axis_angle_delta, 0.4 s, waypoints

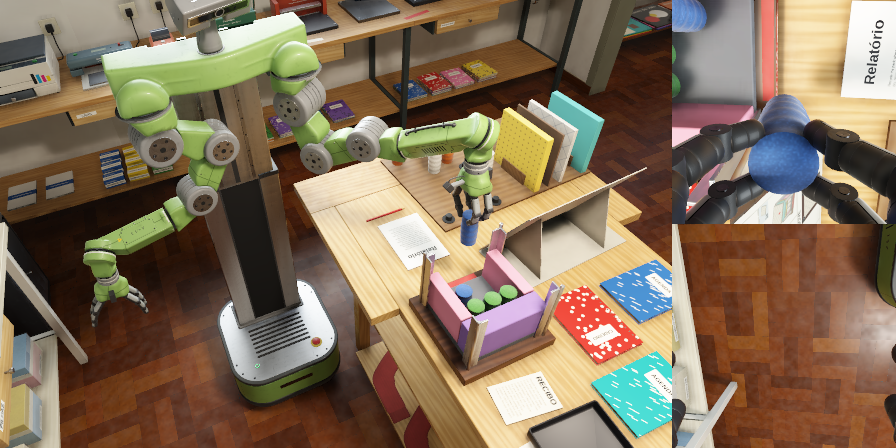R 128 -473 806, 2 -14 -99, 0 99 -14, 126, tips 18 -74 147, 18 74 147, -18 74 147, -18 -74 147. L 491 509 1109, 8 1 -100, -100 0 -8, 23, tips 19 19 146, 18 -20 146, -18 -19 146, -18 19 146. Base. Camera 1273 -166 2070, -67 25 -70, 40 92 -6

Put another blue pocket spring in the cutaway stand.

right position: 0.0 0.0 0.0; rotation: -0.50 -0.86 -0.10 0.1; thumb: 0.0 0.0 0.0; index: 0.0 0.0 0.0; middle: 0.0 0.0 0.0; ring: 0.0 0.0 0.0
left position: 11.6 -1.9 1.1; rotation: 0.54 -0.82 0.19 4.0; gripper: 0.8; thumb: -0.1 -0.9 -0.3; index: 0.0 1.3 -0.4; middle: 0.0 1.3 -0.5; ring: 0.0 -1.2 -0.4
base: 0.0 0.0 0.0
